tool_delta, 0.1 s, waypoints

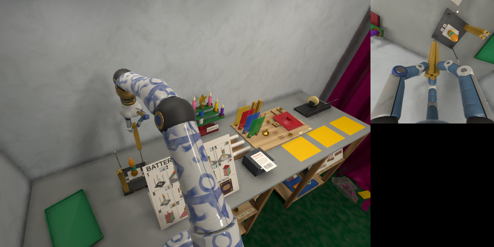R -235 548 631, -7 99 13, -91 -1 -43, 21, tips 0 -17 146, 17 10 146, -16 10 146. Base. Camera 858, 0 65 76, 100 0 0

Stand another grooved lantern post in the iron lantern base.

R501499507500500499486t500504498i487497494m513496494 B500500500
